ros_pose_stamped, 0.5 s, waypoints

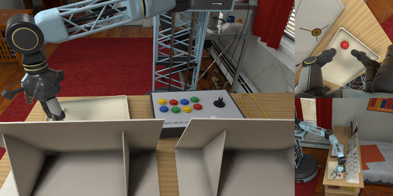R 804 -475 72, 0 0 -100, -71 -70 0, 44, tips 0 -35 176, 30 125 157, 0 33 178, -30 124 158. Camera 1319 -152 537, -81 -3 -59, -4 100 0
pose: {position: {x: 0.8036, y: -0.4749, z: 0.0718}, orientation: {x: -0.922, y: 0.387, z: 0.000, w: 0.001}}
gripper: {position: 0.0444}
thumb: {thumb_x: 0.0000, thumb_y: -0.0352, thumb_z: 0.1758}
index: {index_x: 0.0303, index_y: 0.1247, index_z: 0.1568}
middle: {middle_x: 0.0000, middle_y: 0.0326, middle_z: 0.1780}
ring: {ring_x: -0.0303, ring_y: 0.1238, ring_z: 0.1578}

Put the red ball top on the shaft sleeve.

pose: {position: {x: 0.8064, y: -0.4837, z: 0.0667}, orientation: {x: -0.914, y: 0.406, z: -0.005, w: 0.000}}
gripper: {position: 0.0437}
thumb: {thumb_x: 0.0000, thumb_y: -0.0344, thumb_z: 0.1759}
index: {index_x: 0.0303, index_y: 0.1248, index_z: 0.1567}
middle: {middle_x: 0.0000, middle_y: 0.0321, middle_z: 0.1783}
ring: {ring_x: -0.0303, ring_y: 0.1250, ring_z: 0.1571}
